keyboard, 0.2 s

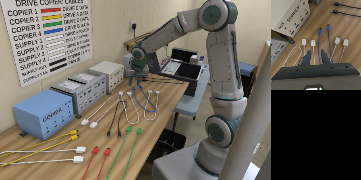R 21 456 937, -8 92 37, 97 -1 24, 33. Base. Camera 548, 3 47 88, 100 -6 0

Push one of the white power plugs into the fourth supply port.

> a38 f20 w17 i2 e2 j1
